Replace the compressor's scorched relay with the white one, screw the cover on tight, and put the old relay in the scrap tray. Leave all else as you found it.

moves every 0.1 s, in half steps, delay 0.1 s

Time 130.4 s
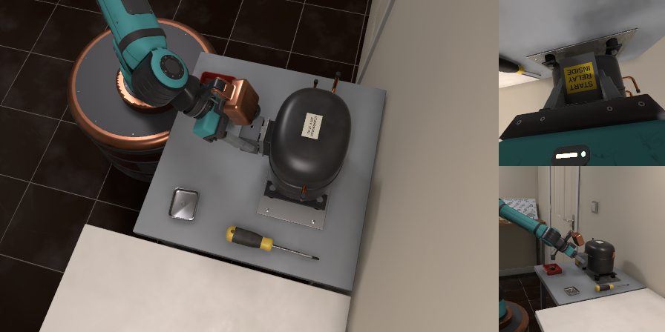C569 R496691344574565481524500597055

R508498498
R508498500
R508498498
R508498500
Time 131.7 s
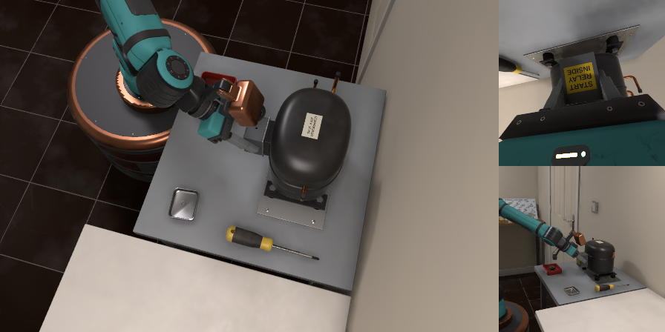C569 R498691344574565482524500597055

hold
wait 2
R506500499
R496500501
R495500503
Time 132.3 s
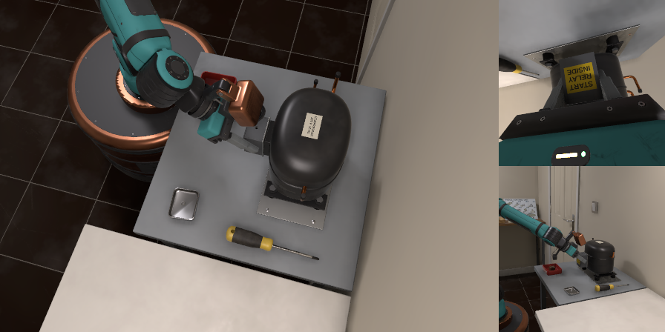C569 R498691344574565482524500597055

R495500503
hold
hold
R499500502500500502517
hold
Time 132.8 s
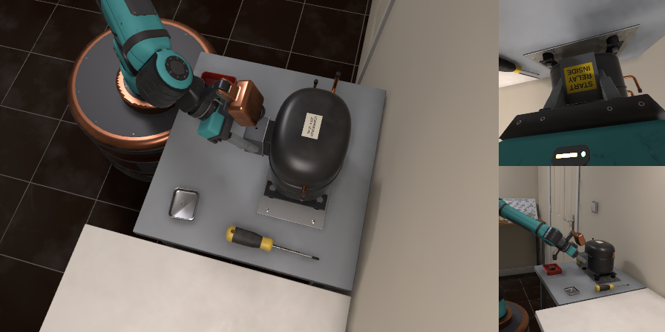C569 R498691344574564481524500597055

hold
hold
hold
hold
